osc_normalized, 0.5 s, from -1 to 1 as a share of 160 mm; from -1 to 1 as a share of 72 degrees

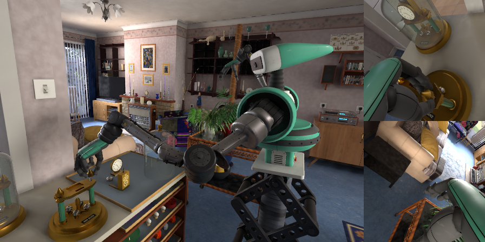R 380 -426 1322, -1 -1 -100, 100 -1 -1, 96, tips 15 -12 123, 21 106 124, 4 106 125, -13 107 122, -28 104 102. L 553 545 974, 0 0 -100, -58 -81 0, 15, tips 15 -31 124, 24 -60 126, 6 -62 125, -10 -43 56, -22 -42 51. Base. Camera -65 957 1332, 49 -84 -22, -86 -51 4

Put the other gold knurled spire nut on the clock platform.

[0.000, 0.000, 0.000, 0.000, 0.000, 0.000, -1.00, 0.000, 0.000, 0.000, 0.000, 0.000, 0.000, 0.000, 0.000, 0.000, 0.000, 0.000, 0.000, 0.000, 0.000, 0.000, 0.002, 0.002, -0.063, 0.000, 0.000, 0.000, 0.99, -0.007, 0.029, 0.011, 0.000, 0.000, 0.000, 0.002, -0.012, 0.005, 0.000, 0.000, 0.000, 0.000, 0.000, 0.000, 0.000, 0.000, 0.000]
